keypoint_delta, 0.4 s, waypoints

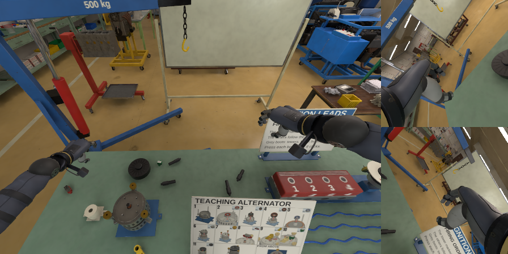R 285 400 380, 5 92 40, -54 -31 78, 39, tips 15 20 124, 24 74 126, 6 74 126, -10 40 66, -21 39 60. L -465 591 403, -18 91 36, -23 32 -92, 32, tips 15 -14 124, 15 -79 125, 6 -43 74, -9 -40 66, -21 -39 59. Base. Camera 1603, 0 72 70, 100 0 0

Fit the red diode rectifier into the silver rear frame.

R500500500498499504503501497t500500500i500500500m500501500r500500500l500500500 L438523497524507473477510474t500500500i500501500m500500500r500500500l500500499 B500500500
